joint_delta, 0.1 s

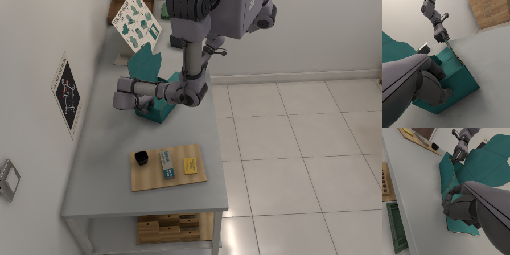R joints -22 25 86 81 -59 -98, 239 -285 23, 8 19 -98, 37 91 20, 0, tips 33 78 94, 26 110 121, 5 40 64, -11 38 59, -27 37 54. L joints -3 -6 84 43 -86 -99, 325 76 59, 0 -21 -98, 5 98 -21, 3, tips 15 -38 123, 21 -55 126, 5 -55 125, -12 -43 55, -28 -40 51. Torso joints 774. Base. Camera -337 1004 1110, 30 -62 -72, -91 -42 -2

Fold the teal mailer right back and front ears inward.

R474475517478500488500t501499500i500500499m500500500r500500500l500500500 L501501488499505495497t506463480i498524489m500521488r500500500l500501500
